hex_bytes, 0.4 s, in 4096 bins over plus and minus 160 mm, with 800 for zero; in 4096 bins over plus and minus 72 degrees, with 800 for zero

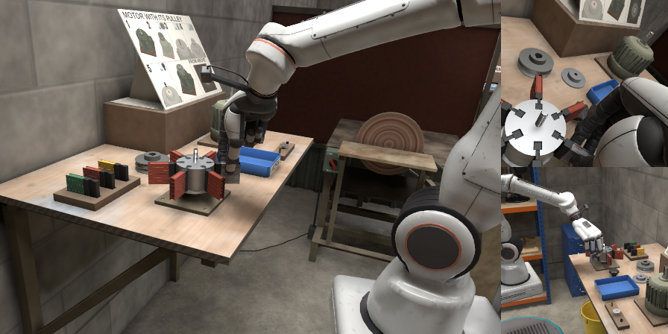R -24 297 795, -10 100 -2, -20 0 98, 6, tips 21 52 176, 34 79 179, 9 79 177, -14 57 90, -30 56 81. Base. Camera 1185, 3 35 93, 100 -8 0

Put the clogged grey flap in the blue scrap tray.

813808778800800800FFF8008008008008008008027F37F980380E7AE7F78107C9800800800
